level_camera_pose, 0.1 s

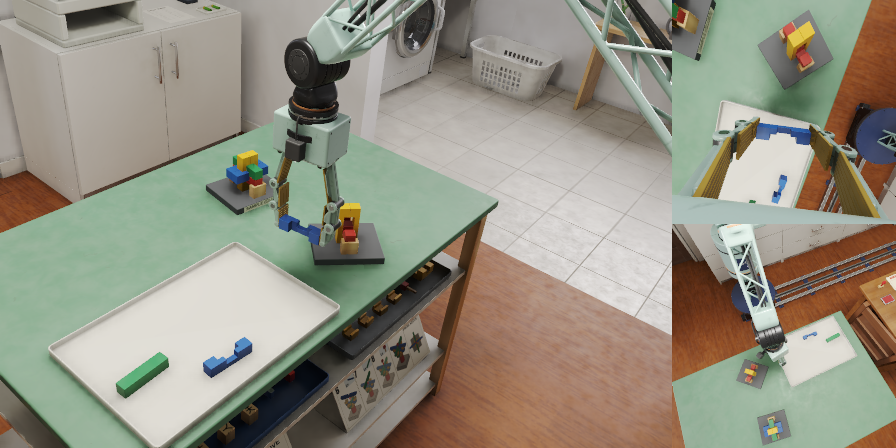R 1 730 1048, -1 100 -1, 85 0 -52, 95. Camera 890, 5 57 82, 100 -9 0
R500682512499600499585500448095

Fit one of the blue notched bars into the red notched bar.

R507682524500600500595500468086
